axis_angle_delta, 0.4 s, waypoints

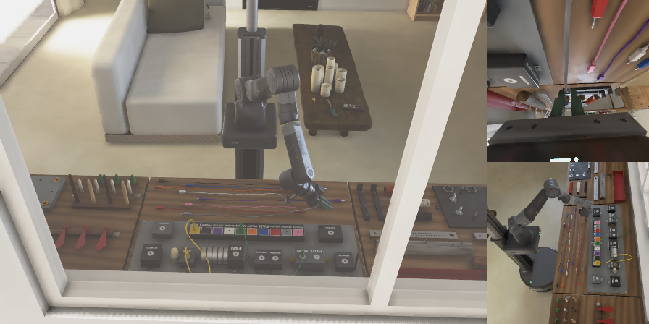R 585 324 74, -8 72 -69, -99 -11 0, 11. Base. Camera 1991 12 1422, -78 -2 -63, -3 100 0

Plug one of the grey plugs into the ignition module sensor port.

position: 2.1 -2.7 9.2; rotation: -0.88 -0.18 0.44 25.7; gripper: 0.0
base: 0.0 0.0 0.0
